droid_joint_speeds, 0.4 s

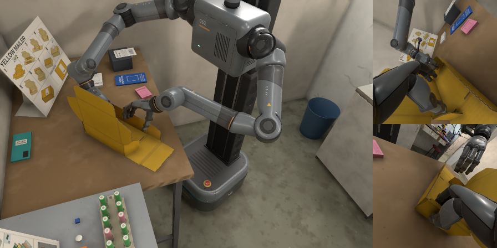R joints 48 62 -58 87 111 -66 -86, 557 -235 841, 11 -1 -99, -26 96 -4, 4, tips 16 35 122, 24 55 123, 6 56 122, -14 43 55. L joints 37 47 -61 123 38 -44 -8, 500 -32 915, 42 -10 -90, -11 98 -16, 71, tips 17 -2 124, 28 -90 125, 6 -89 125, -16 -87 122. Torso joints 672. Base. Camera 908 673 1743, -48 -49 -72, -75 66 5

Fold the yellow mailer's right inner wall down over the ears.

[-0.01, 0.01, 0.00, 0.01, 0.00, 0.00, 0.00, 1.00, 0.000, 0.000, 0.000, 0.000, 0.000, 0.000, 0.000, 0.000, 0.000, 0.000, 0.000, 0.000, -0.20, -0.49, 0.02, 0.04, -0.71, -0.58, 0.81, 0.00, 0.003, 0.020, -0.005, 0.000, -0.024, -0.005, 0.000, -0.027, -0.002, -0.003, -0.040, -0.004, 0.000, 0.000, 0.000, 0.000]
